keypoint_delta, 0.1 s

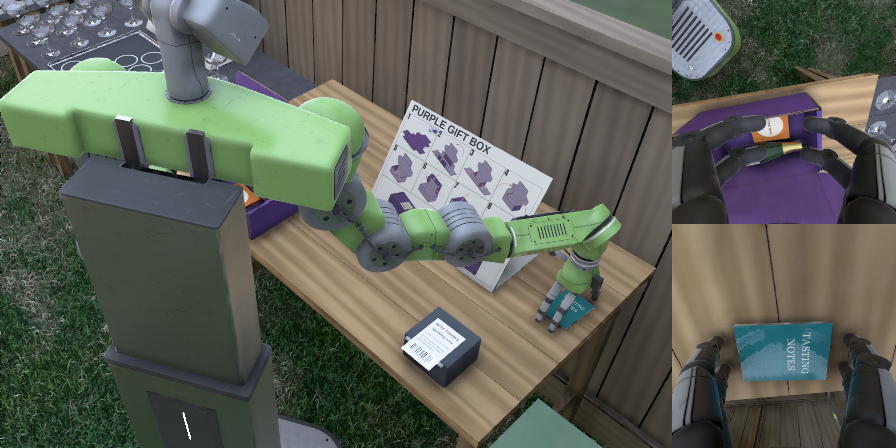R 526 1240 1028, 0 100 0, 79 0 61, 126, tips 18 -74 147, 18 74 147, -18 74 147, -18 -74 147. L -348 1107 1381, 4 99 14, -55 -9 83, 36, tips 18 26 131, 18 -26 131, -18 -26 131, -18 26 131. Base. Camera 2033, 0 69 72, 100 0 0

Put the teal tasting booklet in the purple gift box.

R499501500501500500501500500t500503500i500497500m500497500r500503500 L500500500498500504503500496t500500500i500500500m500500500r500500500 B500500500
